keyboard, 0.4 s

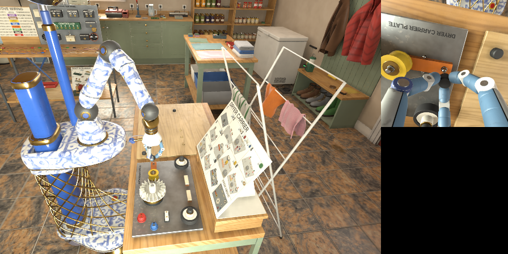R -155 760 867, 0 100 1, 20 -1 98, 16, tips 0 -16 146, 14 8 146, -14 8 146. Base. Camera 837, 2 56 83, 100 -4 0

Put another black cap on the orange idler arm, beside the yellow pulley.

> a1 f24 k2 x15
